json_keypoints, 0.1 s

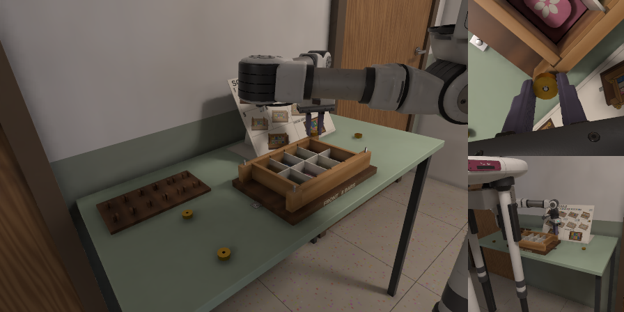R 631 -107 87, 0 -1 -100, 60 80 -1, 25. Base. Camera 77 634 445, 73 -53 -44, -61 -79 -7
{"arm": {"points": [631.0, -105.8, 206.9, 617.4, -124.5, 87.1, 644.4, -88.5, 86.8]}, "base": [0.0, 0.0, 0.000]}

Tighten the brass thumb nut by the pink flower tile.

{"arm": {"points": [628.8, -105.6, 205.9, 604.9, -123.2, 85.8, 654.1, -88.8, 86.0]}, "base": [0.1, 0.0, 0.000]}
